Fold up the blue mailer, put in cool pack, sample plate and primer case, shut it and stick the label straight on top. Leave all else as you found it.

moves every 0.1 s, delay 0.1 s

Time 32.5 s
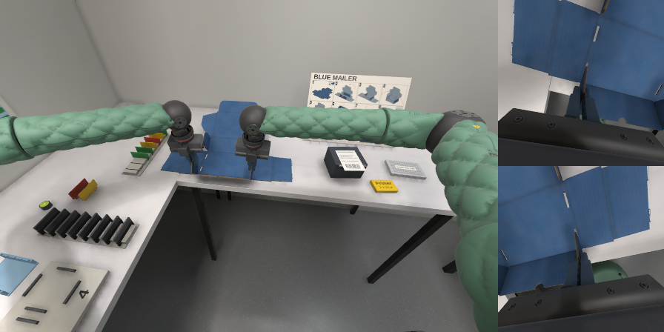C543 R502631388498599515599504484008e627571356 L448631395505599514600496493017e341562317 E493542

hold
hold
R501495498500500500510 L500496498500500500510
R502480496 L498481496
R505464494500500500510 L494464495500500500510e496484497
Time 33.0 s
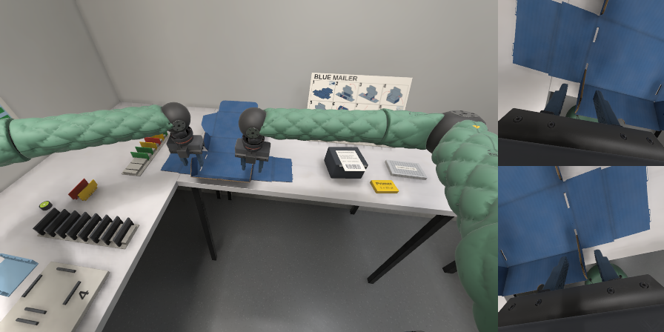C543 R502631387499599516599504484050e627571356 L448631394505599515600496493051e341561316 E493542

R518463493 L482462499e492482492
R533474496500500500520 L467474505500500500520
R543491505499499500500 L461491515498501500500
R545503513497499501500 L461503523496501500500
R543511522494499502500 L465511531494502499500
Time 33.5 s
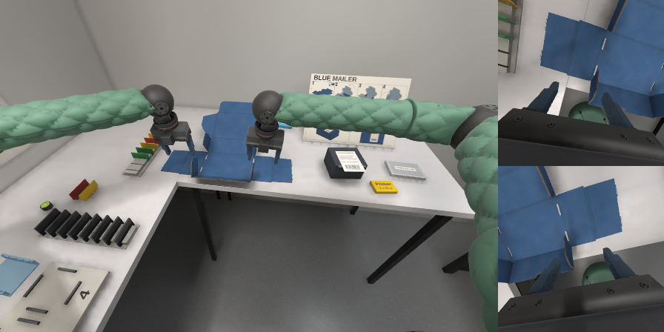C543 R516619388498599516599504485080e641566347 L434619398505599514600496492081e334556309 E493542

R538515527493498503500e520505484 L470515534493502499500e511508511
R534519528492497503500 L474519535492502499500e515508517
R530522525493498502500 L478521531493502500500
R523531518495499502500 L483531522495502500500
R513540509498499501500 L490540512
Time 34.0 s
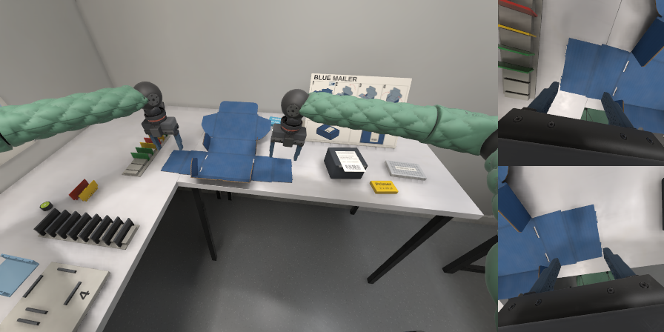C543 R533628399494600504599506487080e649567340 L420628413507600502599493489081e338559313 E493542

R505528503 L496529504
R501511500 L499512501500500500500
R500499499500500500500 L500499499
R500498498
hold
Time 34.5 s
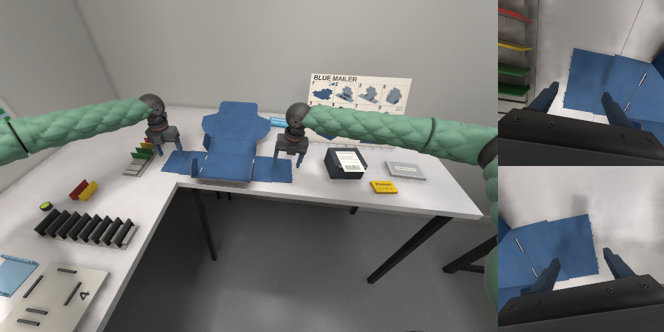C543 R536639402493600501599507488080e650572338 L418639416507600499599493488081e340565315 E493542

hold
hold
R499499499
L499499499
R499498499
L500499499
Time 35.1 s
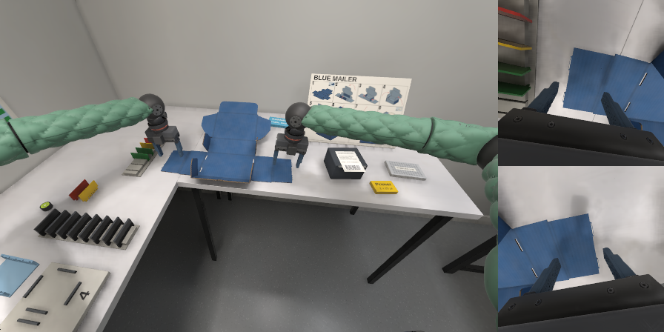C543 R536639402493600501599507488080e649573339 L418639416507600499599493488081e340565315 E493542

hold
hold
R499509500 L501508500
R499517501 L503517500
R498519501 L504519500
R497513500 L504513499
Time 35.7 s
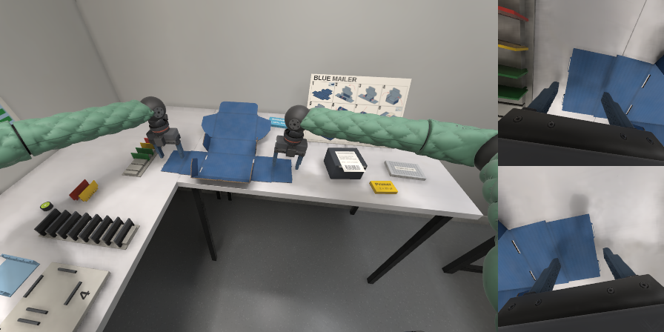C543 R536644403493600501599507488080e648575339 L419644417507600499599493488081e341568316 E493542

R495506499 L505506498
R493500499500500499500 L506501497501500501500
R492500500500500498500 L508501497500500501500
R492499501500500498500 L507500498500500502500
R495495500500500497500 L505496499500500503500
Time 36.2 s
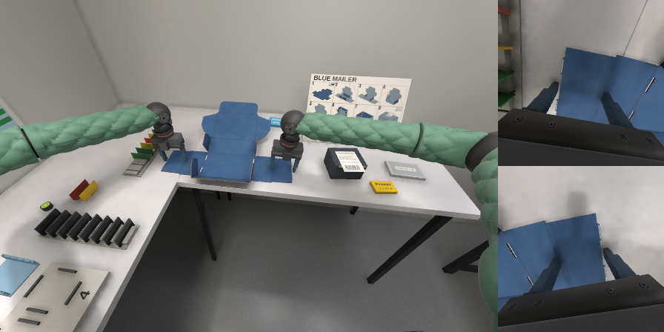C543 R533647403495600501599505488081e646576341 L421647417505600500599495488081e342569317 E493542

R496490500500500496500 L504491499501500504500
R494484499500500497500 L506485498
R492481499 L508481497e507493508
R490479499 L511479497
R488479500e490494509 L514478498
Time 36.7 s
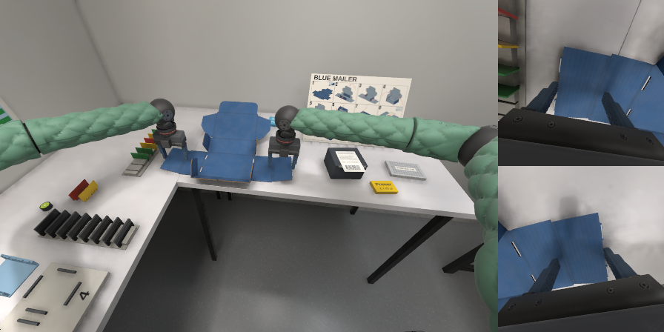C543 R532641403501600500599499488082e642573344 L422641416499600500599501489083e344564319 E493542

R485479501501500504500e491495508 L516480497499500497500
R486482501501500506500 L514484498499501494500
R502496499501500507500 L499497500499501492500
R518512497501500508500 L482512501499500491500
R523526496501500509500 L478526501499500491500
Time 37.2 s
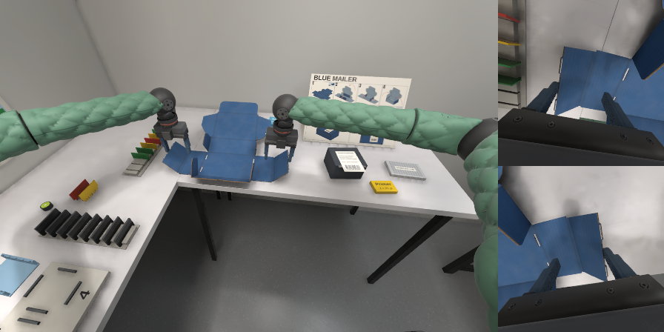C543 R530635404495600501599505488080e646572342 L425635416505600499599495488081e342564317 E493542

R515529497501500508500 L486529500500500492500e498521495
R502520498501500505500 L498520499500500495500
R492505500 L506505499
R490492500 L509492498
R493485500 L507485498
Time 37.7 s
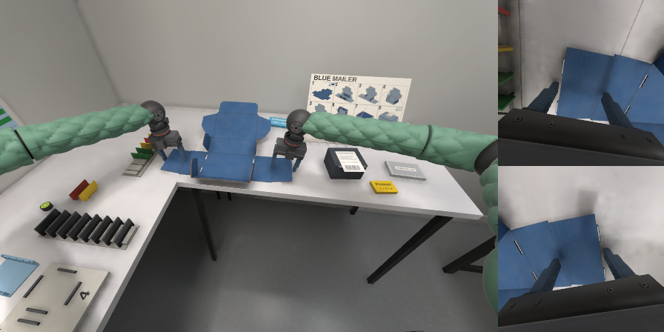C543 R533645403486599502598514488080e649577338 L421645417514599498598486488081e340570315 E493542

R491478500 L510478497
R487476500500499500489e487493513 L514476497500500500488
R483478500500499499500e482491517 L517478497500500501500
R481482501500500497469e480495518 L519483497500500503468
R481488502500500495500e476497520 L519488497500500504500
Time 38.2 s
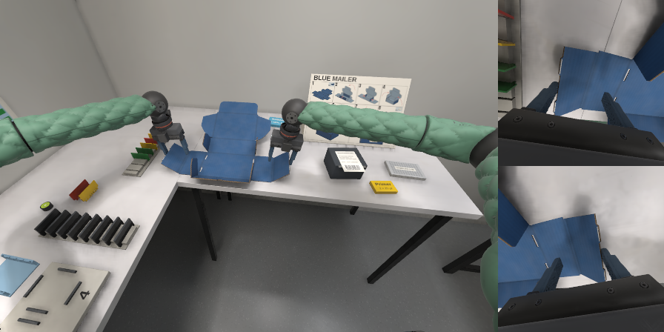C543 R528635404489599502599512488061e644572343 L426635416511599499599488489067e343565318 E493542

R484491501499500494471 L516491497501500506466
R493494500499500493500 L506494498501500507500
R502497498499500494500 L497498499501500507500
R505499498500500496500
R502499498
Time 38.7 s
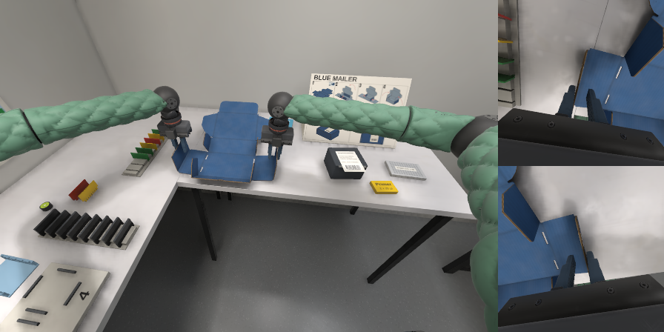C543 R525632404499600500599501488022e639570348 L430632415500600500599500489023e346561321 E493542

hold
R500499499500500500477 L500499499500500500478
hold
hold
hold
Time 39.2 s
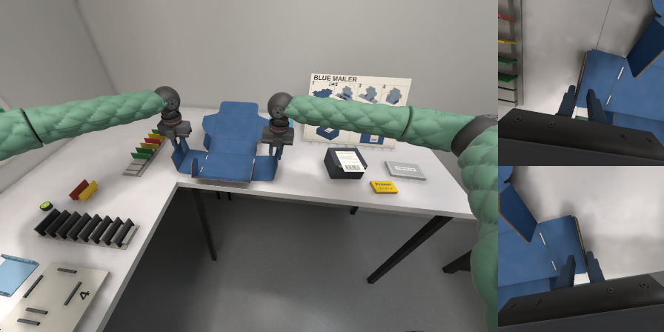C543 R525632404500600501599500488019e639570348 L430632416500600500599500489022e346562321 E493542

hold
hold
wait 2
R496489499 L503489498e506496506
R493480499 L506480498
R488474500 L511473497
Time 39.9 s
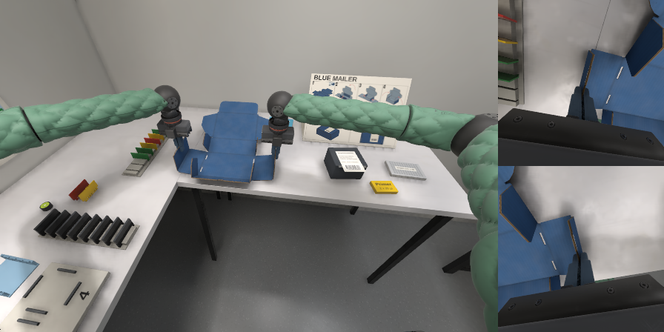C543 R524629404501600500599500488002e638568349 L431629415499600500599501488002e346559321 E493542

R485475500 L514475497
R481476501 L518476497
R479478502 L521479497
R476482502 L524483496
R474486502e476496515 L527486496e516497514
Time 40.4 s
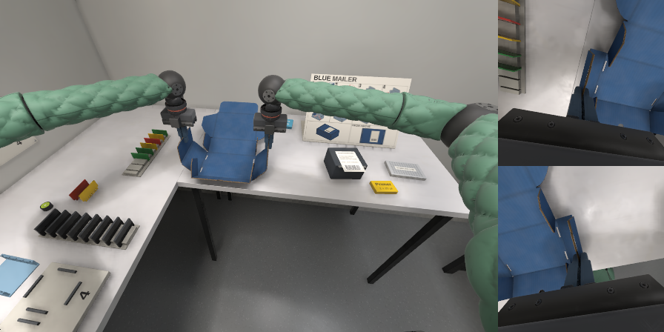C543 R517618405501600500599499488002e632565353 L438619415499600500599501488002e349555324 E493542

R472490502 L528490496
R473494502 L528495496
R476498502 L525499496
R480501501 L521502497
R489501500 L511503498
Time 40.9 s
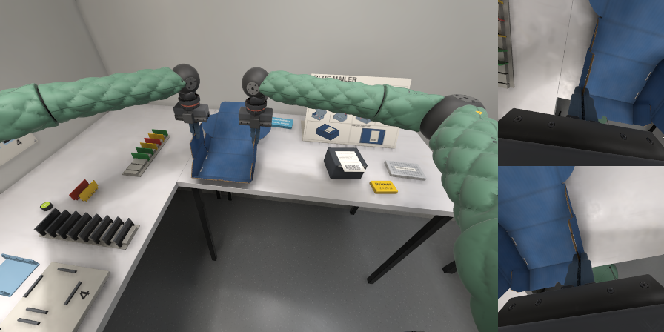C543 R503615407501600500599500488002e620563360 L451614413499600500599501488002e356553330 E493542

R500501499 L500503499
R516502497 L483504501
R531505495 L468507503e487505490
R539513494e529506483 L461515504
R536519494500500500538 L465520504
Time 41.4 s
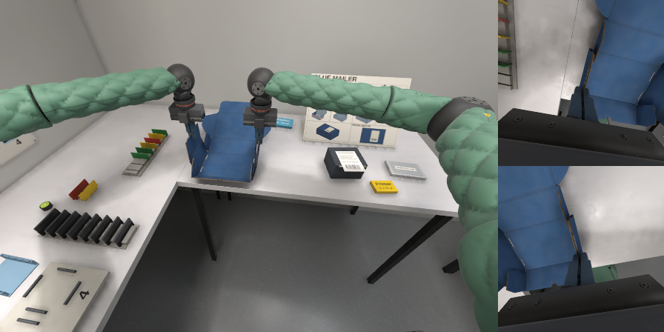C543 R513615406500600501599500488002e629563356 L442615414500600500599500488002e351552327 E493542

R522516496 L478516502
R508508498 L491509500
hold
hold
hold
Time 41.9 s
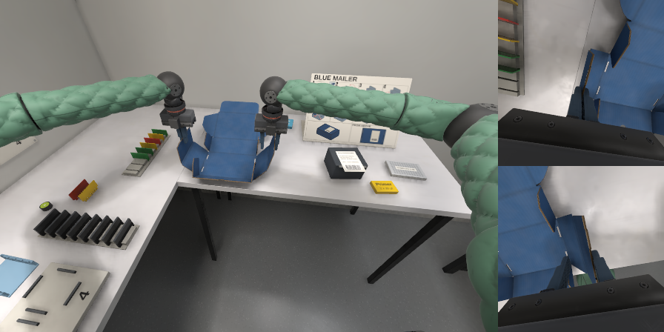C543 R518620405500600501599500488040e634565352 L436621415500600500599500488002e348555323 E493542

R501494498500500500510
R503476499
R503459499500497500540
R498465502500482500500
R491486506500466500500e485493510
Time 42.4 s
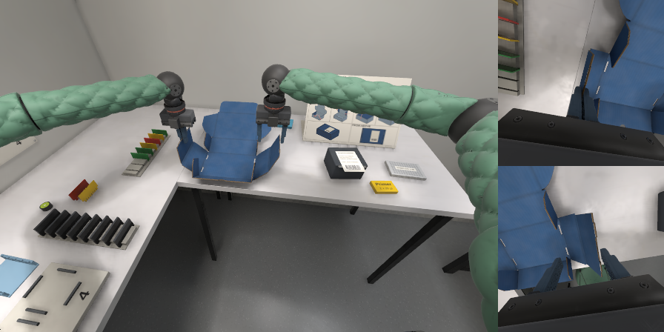C543 R519610405500600501600500492082e634562352 L436620415500600500599500489002e348555323 E493542

R487500509500458499500
R486501510500456499520
R487502510499456500500
R487504512498455502500
R488510517496455503500e478507512
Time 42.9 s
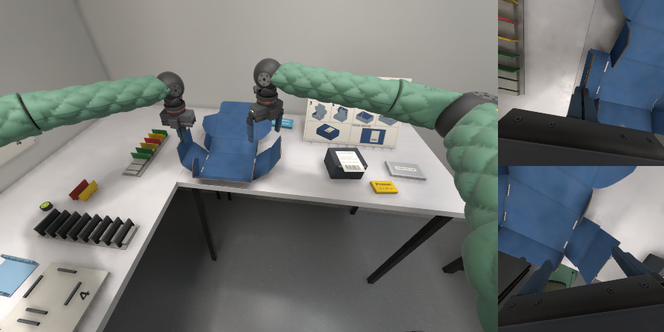C543 R513610411499600498573502568110e627561356 L436621415500600500599500489002e348555323 E493542

R488516522493456504500
R489520526491457505500
R490521525490461505500
R494515517493474503500
hold
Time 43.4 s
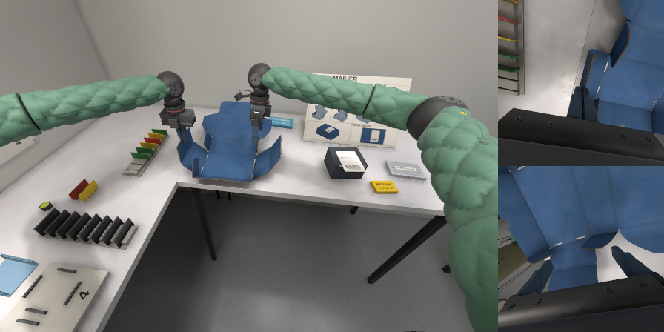C543 R507619422498598482513518597110e615566362 L436620414500600500599500488002e348555323 E493542

hold
R501497498501500501500
hold
R500499499
R500501499
